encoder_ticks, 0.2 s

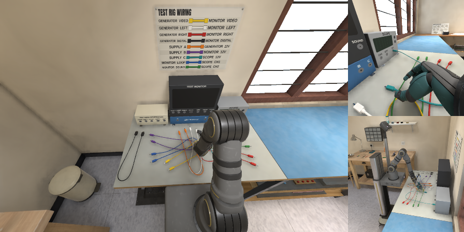R joints -1 29 -1 139 54 -49 49, 461 -107 61, 73 -1 -68, -1 -100 0, 20, tips 13 17 105, 13 62 105, 6 37 62. Torso joints 563. Base. Head -3 45. Camera 21 154 718, 71 -4 -71, -5 -100 0
2040,2379,2042,3625,2663,1491,2604,20,13,17,105,13,62,105,6,37,62,563,0,0,2048,2014,2559

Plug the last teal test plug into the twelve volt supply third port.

2043,2391,2039,3610,2656,1495,2604,19,13,18,105,13,60,105,6,37,61,563,0,0,2048,2012,2559
